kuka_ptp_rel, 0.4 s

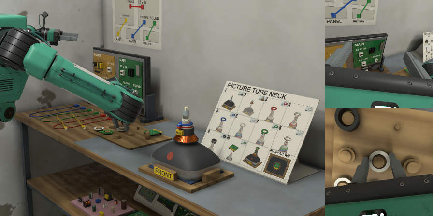R joints 56 26 -77 98 -137 77 51, 601 -45 26, 33 12 -94, 33 -94 0, 43. L joints 21 17 15 136 -126 77 -11, 556 261 397, 85 -52 -10, -52 -85 -2, 110. Torso joints 653. Base. Camera -538 -1754 637, 61 76 -25, 78 -62 0

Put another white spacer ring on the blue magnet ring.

R: PTP_REL {A1 2.44, A2 0.51, A3 1.68, A4 2.88, A5 2.60, A6 3.70, A7 0.37}
R: GRIP(33.0)
